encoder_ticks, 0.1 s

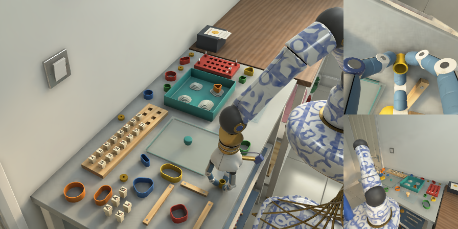R joints -66 41 -12 100 12 41 -36, 326 404 19, 1 0 -100, 12 99 0, 16, tips 0 -16 147, 13 8 146, -15 8 146. Torso joints 561. Base. Camera 129 1099 864, 37 -68 -64, -87 -49 2
1297,2514,1906,3180,2187,2509,1641,16,0,-16,147,13,8,146,-15,8,146,561,0,0,2048

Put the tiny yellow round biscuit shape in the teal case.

1283,2483,1879,3180,2195,2545,1644,1,0,-13,145,9,5,145,-10,6,144,561,0,0,2048
